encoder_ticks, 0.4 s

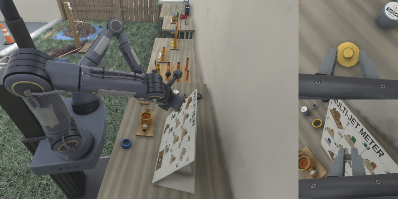R joints -24 10 -21 102 14 36 132, 523 -150 1182, 52 41 -75, 62 -79 1, 11. L joints 24 44 14 116 -130 39 -54, 522 316 893, 56 27 -79, 44 -90 0, 39. Torso joints 584. Base. Camera 345 -667 1673, 9 75 -66, 99 -13 -1
1774,2165,1813,3213,2208,2461,3545,11,2322,2548,2211,3362,566,2494,1433,39,584,0,0,2048

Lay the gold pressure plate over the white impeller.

1806,2194,1913,3295,2332,2471,3294,8,2322,2548,2212,3362,566,2494,1433,39,584,0,0,2048
